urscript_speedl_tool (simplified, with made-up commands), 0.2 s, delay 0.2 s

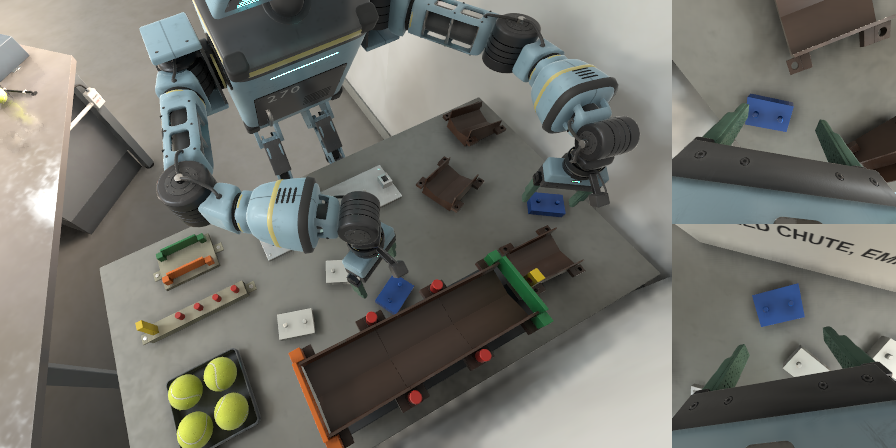R 39 710 247, 17 98 -12, -60 1 -80, 104. L 454 717 421, 0 100 0, -99 0 17, 94. Base. Camera 794, -6 89 46, 100 7 0

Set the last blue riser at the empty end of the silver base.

right: speedl(in_tool([0.019, -0.001, -0.011, 0.00, 0.00, 0.00]), a=5)
right: rq_move(13)
left: speedl(in_tool([-0.009, -0.012, -0.015, 0.00, 0.00, 0.00]), a=5)
left: rq_move(37)
set_base([0.000, 0.000, 0.00])
